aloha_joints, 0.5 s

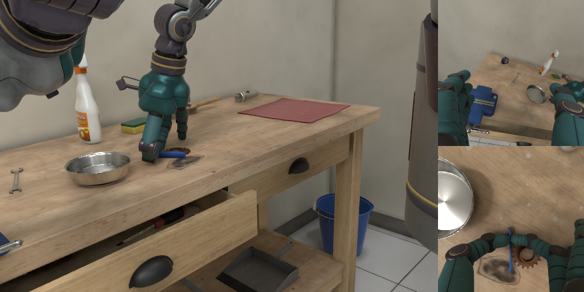R joints -21 79 17 76 112 -38 -47, 722 313 3, 25 11 -96, 61 -79 7, 1, tips 0 -18 206, 37 158 212, 0 12 210, -37 158 211. L joints 73 26 -3 117 -86 -62 126, 498 718 271, 93 -3 -37, 7 -96 27, 202, tips 0 120 232, 37 -117 234, 0 -117 234, -37 -117 234. Torso joints 239. Camera -156 893 350, 70 -65 -30, -69 -72 -5
[1.265, 0.449, -0.054, 2.042, -1.501, -1.090, 2.193, 1.00, 0.000, 0.120, 0.232, 0.037, -0.117, 0.234, 0.000, -0.117, 0.234, -0.037, -0.117, 0.234, -0.372, 1.379, 0.305, 1.319, 1.962, -0.668, -0.828, 0.00, 0.000, -0.018, 0.206, 0.037, 0.158, 0.212, 0.000, 0.012, 0.210, -0.037, 0.158, 0.211, 0.239]

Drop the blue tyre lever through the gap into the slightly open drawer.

[1.266, 0.448, -0.055, 2.043, -1.502, -1.091, 2.193, 1.00, 0.000, 0.120, 0.232, 0.037, -0.117, 0.234, 0.000, -0.117, 0.234, -0.037, -0.117, 0.234, -0.375, 1.341, 0.319, 1.346, 1.968, -0.690, -0.828, 0.00, 0.000, -0.014, 0.205, 0.037, 0.139, 0.225, 0.000, 0.006, 0.207, -0.037, 0.139, 0.224, 0.239]
